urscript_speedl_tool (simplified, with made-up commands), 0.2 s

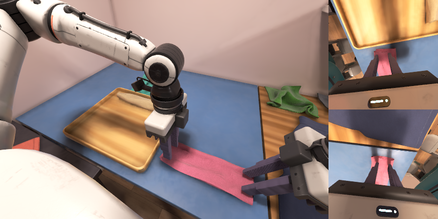R 213 359 132, -30 94 16, -45 0 -89, 35. L 20 362 225, 7 100 -4, 46 0 89, 36. Base. Head 32 42. Camera 397, 0 67 74, 100 0 0

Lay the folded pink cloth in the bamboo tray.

right: speedl(in_tool([0.004, 0.001, 0.014, 0.00, 0.00, 0.00]), a=5)
right: rq_move(186)
left: speedl(in_tool([-0.004, 0.003, 0.012, 0.00, 0.00, 0.00]), a=5)
left: rq_move(184)
set_base([0.000, 0.000, 0.00])
set_head([0.00, 0.00])
